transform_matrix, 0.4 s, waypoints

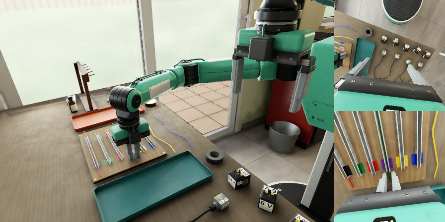R 707 -416 21, 0 0 -100, -99 16 0, 14. L 572 -83 303, 0 0 -100, 0 100 0, 110. Camera 949 102 476, -53 -71 -46, -78 62 -5
right matrix: -0.158 -0.987 0.001 0.707 -0.987 0.158 0.005 -0.416 -0.005 -0.001 -1.000 0.021; gripper: 0.014
left matrix: -1.000 -0.001 -0.002 0.572 -0.001 1.000 0.002 -0.083 0.002 0.002 -1.000 0.303; gripper: 0.110

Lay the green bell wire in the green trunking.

right matrix: -0.158 -0.987 0.000 0.706 -0.987 0.158 0.006 -0.416 -0.006 0.001 -1.000 0.021; gripper: 0.000
left matrix: -1.000 -0.001 -0.001 0.572 -0.001 1.000 0.001 -0.083 0.001 0.001 -1.000 0.303
